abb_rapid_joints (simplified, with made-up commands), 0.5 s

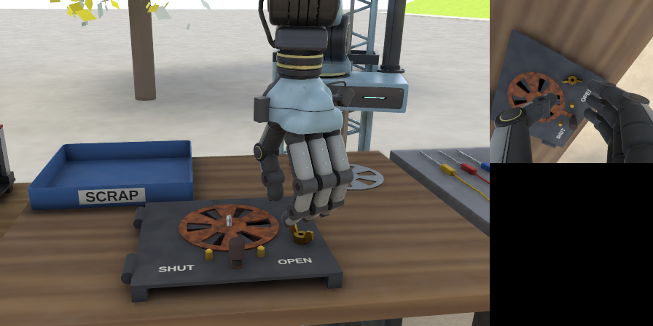R joints 7 46 11 75 -11 61 -37, 860 -6 102, -2 -2 -100, 73 69 -3, 53, tips 0 -38 175, 30 36 178, 0 38 178, -30 36 178. Torso joints 473. Base. Camera 1480 49 372, -93 -18 -33, -20 98 0
MoveAbsJ [6.7,46.4,11.2,75.1,-10.5,60.6,-37.0], v10, fine, tool0;
g_MoveTo 52.7;
Set_thumb [0.0,-38.3,175.4];
Set_index [30.3,36.3,177.6];
Set_middle [0.0,37.7,177.6];
Set_ring [-30.3,36.0,177.6];
Set_torso [473.3];
Set_base [0.0,0.0,0.0];

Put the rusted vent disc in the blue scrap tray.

MoveAbsJ [5.0,59.7,4.9,47.9,-7.7,80.1,-21.7], v300, fine, tool0;
g_MoveTo 53.4;
Set_thumb [0.0,-38.6,175.4];
Set_index [30.3,36.5,177.6];
Set_middle [0.0,37.0,177.3];
Set_ring [-30.3,36.8,177.6];
